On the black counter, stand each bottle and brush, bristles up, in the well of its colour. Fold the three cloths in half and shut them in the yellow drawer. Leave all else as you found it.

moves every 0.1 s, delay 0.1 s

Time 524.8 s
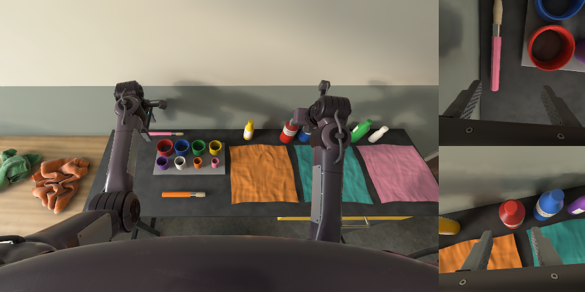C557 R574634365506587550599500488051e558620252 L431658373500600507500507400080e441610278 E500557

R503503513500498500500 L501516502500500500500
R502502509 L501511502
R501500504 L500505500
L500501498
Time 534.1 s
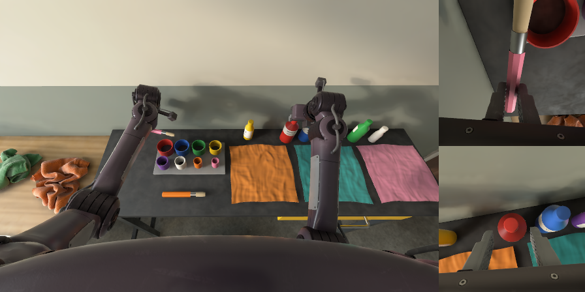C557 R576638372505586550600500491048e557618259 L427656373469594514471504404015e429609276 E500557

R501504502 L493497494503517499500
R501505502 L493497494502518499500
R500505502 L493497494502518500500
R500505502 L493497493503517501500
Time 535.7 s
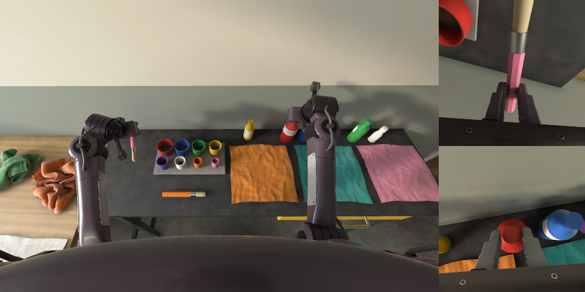C557 R576645376505587550600500491028e558618261 L415651365495585553402505482015e435620250 E500557

R501499499500500500494 L494496495506515507500
R501499499 L494497495506516507500
R501499499500500500494 L495496495506516507500
L495496494505516507500
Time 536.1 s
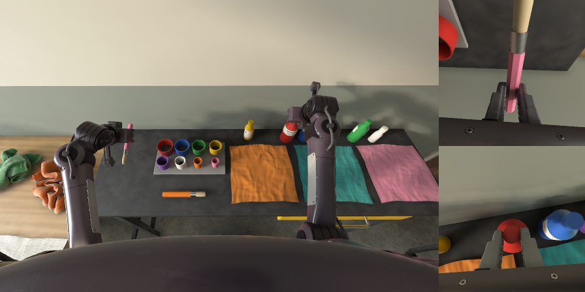C557 R576646376505587549600500491022e558618262 L413650363499580560400496503015e432620246 E500557

L495496495505515508500
L495497495506515508500
L495497495506515509500
L495496495507514510500
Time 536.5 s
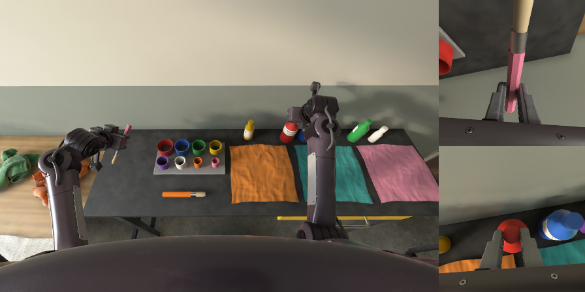C557 R576646376505587549600500491022e558618262 L410649361506575566406482529015e427619242 E500557

L497497496505510508500
L499498498503505504500
hold
hold
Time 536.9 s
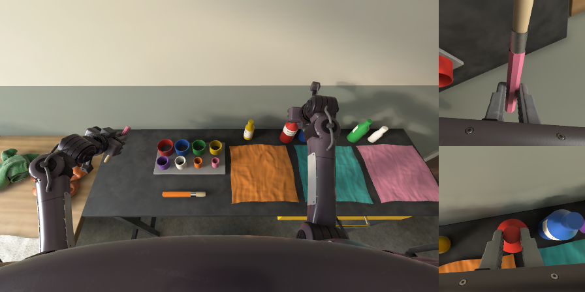C557 R576646376505587549600500491022e558618262 L408648360509570571414469541015e423618238 E500557

hold
hold
hold
R500499499501500500500e505500501
Re511500500
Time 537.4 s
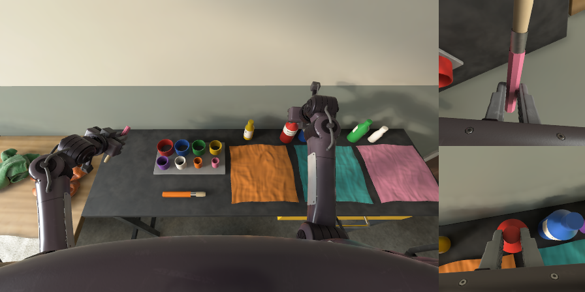C557 R576645376505587549600500491022e558618262 L408648360509570571414469541015e423618238 E500557

Re514499501
Re514498503
Re515497503
Re517497504
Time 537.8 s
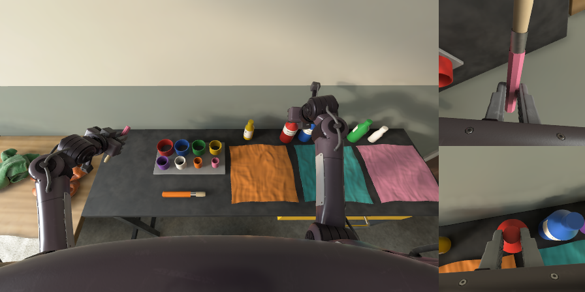C557 R576645376504586550600500491022e563617261 L408648360509570571414469541015e422618238 E500557

Re518496505
Re518495506
Re519494506
Re520493506
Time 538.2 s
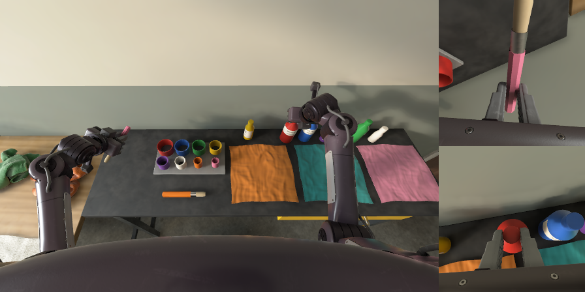C557 R576645376504586550600500491022e570616262 L408648360509570571414469541015e422618238 E500557

Re521492507
Re523490508
Re524489508
Re524487508
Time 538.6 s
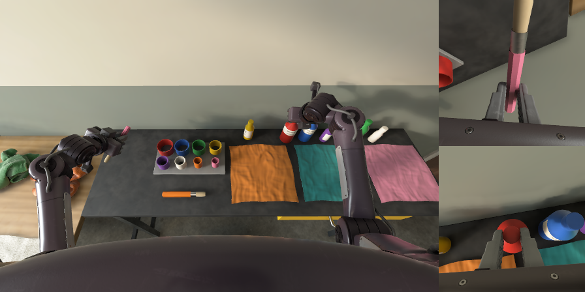C557 R576645376504586550600500491022e579613264 L408648360509570571414469541015e422618238 E500557

Re525485508
Re526484508
Re525482509
Re524480509
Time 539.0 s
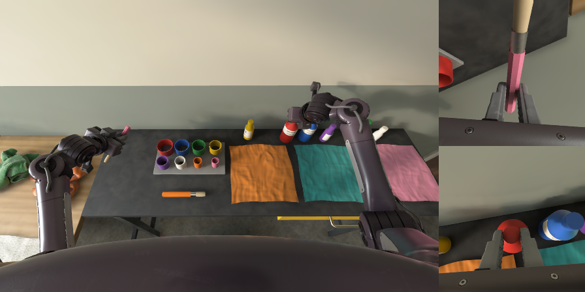C557 R576645376504586550600500491022e590607267 L408648360509570571414469541015e422618238 E500557

Re523479509
Re521478509
Re520477509
Re518477510
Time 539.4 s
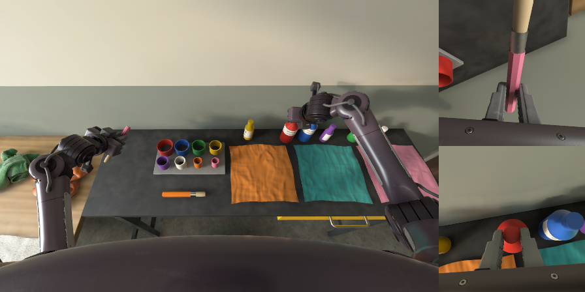C557 R576646376504586550600500491022e601598270 L408648360508570571414469541015e422618238 E500557

Re516477510
Re514477510
Re512477510
Re510477510
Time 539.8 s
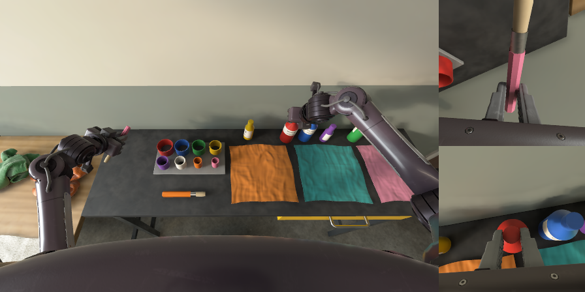C557 R576645376504586550600500491022e609588273 L408648360509570571414469541015e422618238 E500557

Re508477510
R500496498 L498499498501504503500
R500491497e502491505 L497498496504509507500
R500483497 L495497495506513509500
